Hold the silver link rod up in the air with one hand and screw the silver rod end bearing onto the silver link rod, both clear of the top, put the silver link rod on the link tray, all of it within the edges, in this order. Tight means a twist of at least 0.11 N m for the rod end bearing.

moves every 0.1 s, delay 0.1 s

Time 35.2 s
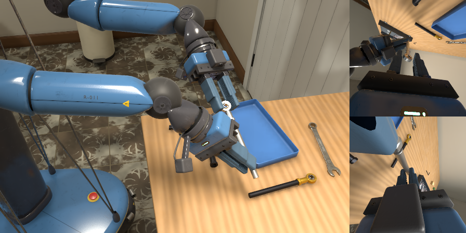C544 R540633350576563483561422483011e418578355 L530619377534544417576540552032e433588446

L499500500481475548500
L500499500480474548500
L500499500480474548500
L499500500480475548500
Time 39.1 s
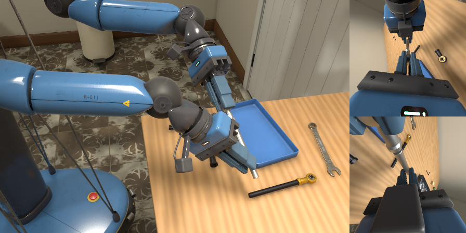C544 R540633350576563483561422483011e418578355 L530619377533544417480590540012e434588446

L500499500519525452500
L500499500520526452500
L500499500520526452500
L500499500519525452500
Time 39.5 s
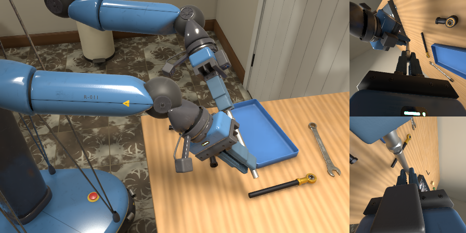C544 R540633350576563483561422483011e418578355 L530619377533545417560559555012e434587446

L500499500519526451500
L499500500519526451500
L499500500519525452500
L500499500519525452500
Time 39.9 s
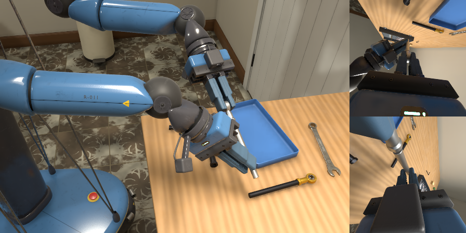C544 R540633350576563483561422483011e418578355 L530619377533544417594483529012e434588446

L500499500520526452500
L500499499520526452500
L500500500519526451500
L499500500519526451500
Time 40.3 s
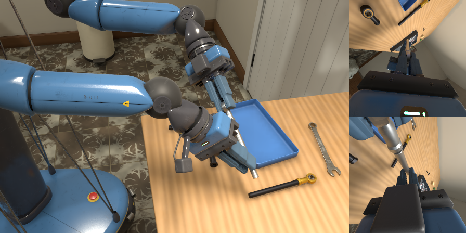C544 R540633350576563483561423483011e418578355 L530619377533544417558421481012e434587446

L499499500518523455520
L499499500511514473500
L500500500504505491500
L500500500
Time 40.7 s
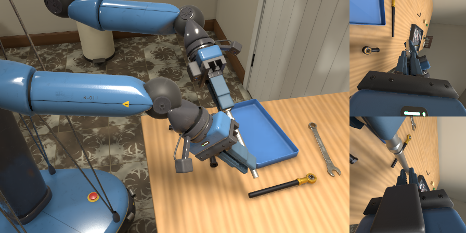C544 R540633350576563483561422483011e418578355 L530619377533544417503411454012e434588446

hold
hold
hold
hold
L499499500491489521500
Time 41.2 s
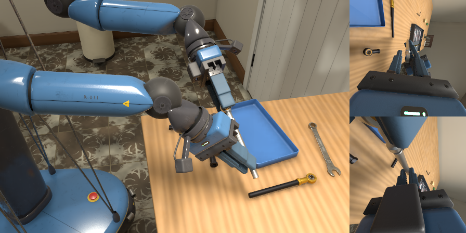C544 R540633350576563483561422483011e418578355 L530619377533544417503411454032e434588446

L500499500483478541500
L500500500481475548500
L500500500480475548500
L500500500480474548500
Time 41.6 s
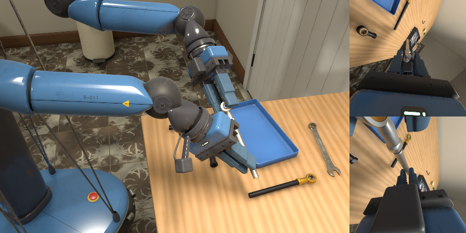C544 R540633350576563483561422483011e418578355 L530619377533544417564424485032e434587446

L499499500481474548500
L499499500481475548500
L500500500480475549500
L500500500480474549500
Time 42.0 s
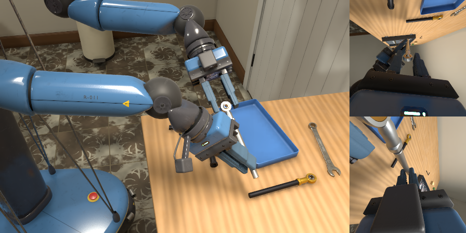C544 R540633350576563483561422483011e418578355 L530619377533544417594490532032e434587446

L500499500481474548500
L499499500481475548500
L499500500480474548500
L500500500480474548500
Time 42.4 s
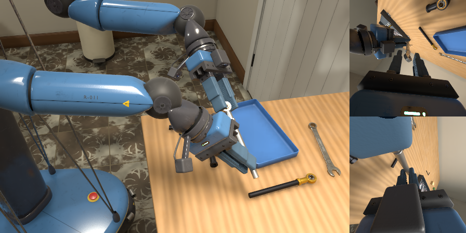C544 R540633350576563483561422483011e418578355 L530619377533544417554564555032e434588446

L500499500480475548500
L500499500480475548500
L500500500481474549500
L499500500481474549500
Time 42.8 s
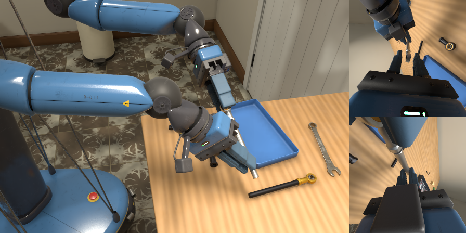C544 R540633350576563483561422483011e418578355 L530619377533544417473589536032e434587446

L499499500480474548500
L500500500480474548500
L500500500480475548500
L500499500480475548500
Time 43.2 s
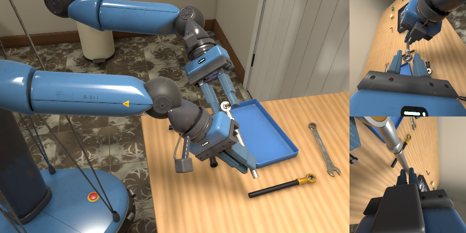C544 R540633350576563483561422483011e418578355 L530619376533544417412547490032e434587446

L500499500481474548500
L500499500481474548500
L499500500480474548500
L499500501480474548500
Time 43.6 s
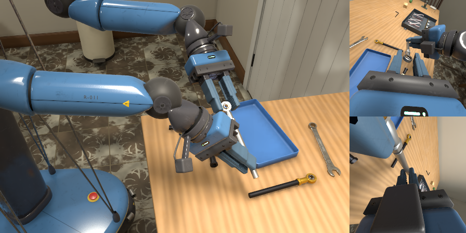C544 R540633350576563483561422483011e418578355 L530619376533544417418470451032e434588446

L499500501482476545468
L500499500489486528500
hold
L500500500
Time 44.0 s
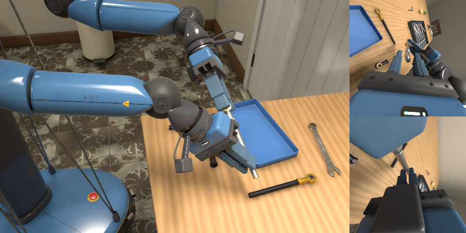C544 R540633350576563483561422483011e418578355 L530619377533544417462426445032e434587446

hold
L499500500500499500500
hold
hold
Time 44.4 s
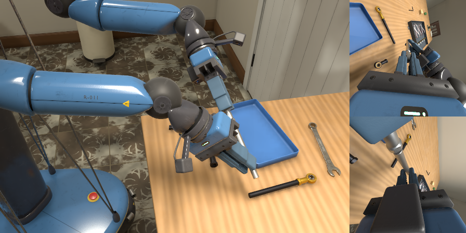C544 R540633350576563483561422483011e418578355 L530619377534544417462426445012e433588446

hold
hold
L500499500508511479500
L500499500517522458500
L500500500519525453500
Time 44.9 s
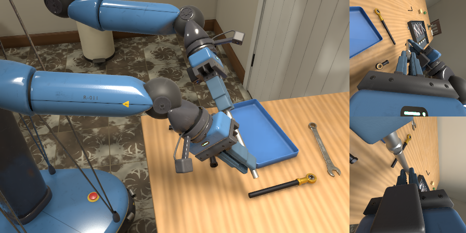C544 R540633350576563483561422483011e418578355 L530619377534544417440442445012e433588446

L500500500519526452500
L500500500520526451500
L500499500520525452500
L500499500520526452500
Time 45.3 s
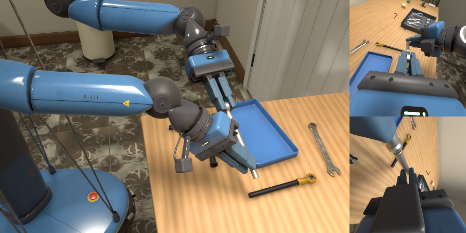C544 R541633350576563483561422483011e418578355 L530619377533544417406516471012e434588446

L500500500520526452500
L500500500519525452500
L500500500519526451500
L500499500520526451500
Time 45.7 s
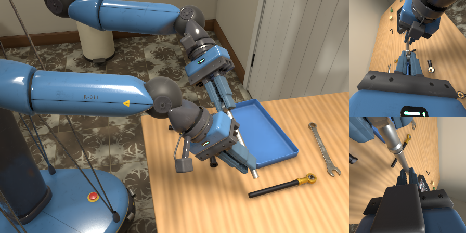C544 R541633350576563483561422483011e418578355 L530619376533544417442579519012e434587446

L500499500520525452500
L500499500519525452500
L500500500519526452500
L500500500520526452500
